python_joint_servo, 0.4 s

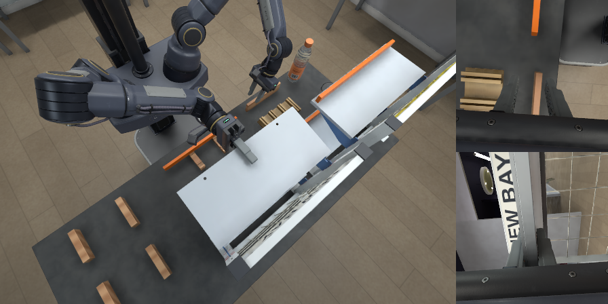R joints -9 49 35 105 31 -76 32, 613 16 368, 100 -1 0, 0 -1 -100, 12. L joints 69 31 53 115 147 -50 -89, 361 301 123, 0 -34 -94, -100 1 0, 36. Torso joints 511. Base. Camera 713 -171 912, -26 26 -93, 64 77 4
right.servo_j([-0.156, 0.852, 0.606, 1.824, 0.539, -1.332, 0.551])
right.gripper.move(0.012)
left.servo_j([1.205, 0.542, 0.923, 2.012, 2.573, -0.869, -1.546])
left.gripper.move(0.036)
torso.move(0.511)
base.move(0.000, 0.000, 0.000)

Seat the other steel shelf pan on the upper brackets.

right.servo_j([-0.149, 0.891, 0.588, 1.789, 0.501, -1.321, 0.572])
right.gripper.move(0.008)
